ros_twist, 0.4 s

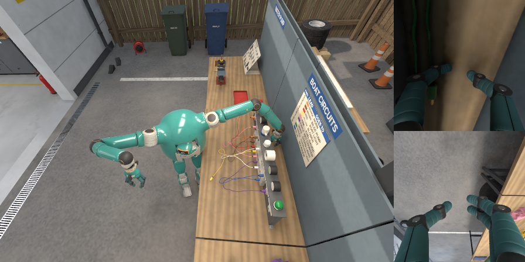R 341 -369 1155, 21 -9 -97, 33 94 -2, 28, tips 0 -23 145, 12 22 147, -12 22 147. L 221 732 818, 1 0 -100, 31 95 0, 46, tips 0 23 145, 12 -22 146, -12 -58 146. Base. Camera 887 -97 2197, -60 15 -78, 32 95 -7

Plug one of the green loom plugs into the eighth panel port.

right_twist: {linear: {x: 0.000, y: 0.000, z: 0.000}, angular: {x: 0.00, y: 0.00, z: 0.00}}
right_gripper: {position: 0.028}
right_thumb: {thumb_x: 0.000, thumb_y: 0.000, thumb_z: 0.000}
right_index: {index_x: 0.000, index_y: 0.000, index_z: 0.000}
right_middle: {middle_x: 0.000, middle_y: 0.000, middle_z: 0.000}
left_twist: {linear: {x: 0.025, y: -0.023, z: 0.049}, angular: {x: -0.04, y: -0.09, z: -0.07}}
left_gripper: {position: 0.045}
left_thumb: {thumb_x: 0.000, thumb_y: 0.000, thumb_z: 0.000}
left_index: {index_x: 0.000, index_y: 0.000, index_z: 0.000}
left_middle: {middle_x: 0.000, middle_y: 0.000, middle_z: 0.000}
cmd_vel: {linear: {x: 0.000, y: 0.000}, angular: {z: 0.000}}
